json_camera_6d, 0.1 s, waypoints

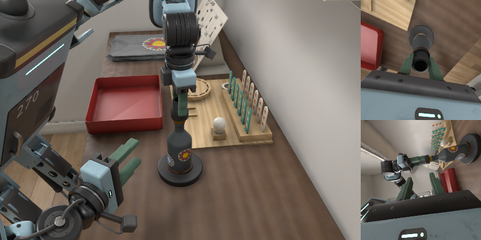R -98 71 634, 47 -53 71, 0 80 60, 44. L -2 -36 795, -1 79 61, 28 59 -76, 37. Base. Camera 695, -1 -79 -61
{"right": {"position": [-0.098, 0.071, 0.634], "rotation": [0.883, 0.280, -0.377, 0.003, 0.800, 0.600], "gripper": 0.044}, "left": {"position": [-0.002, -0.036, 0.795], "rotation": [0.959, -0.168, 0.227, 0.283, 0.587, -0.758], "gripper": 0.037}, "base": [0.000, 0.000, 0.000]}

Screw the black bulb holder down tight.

{"right": {"position": [-0.098, 0.071, 0.635], "rotation": [0.883, 0.273, -0.383, 0.012, 0.801, 0.599], "gripper": 0.044}, "left": {"position": [-0.002, -0.035, 0.795], "rotation": [0.832, 0.341, -0.438, -0.554, 0.506, -0.660], "gripper": 0.029}, "base": [0.000, 0.000, 0.000]}
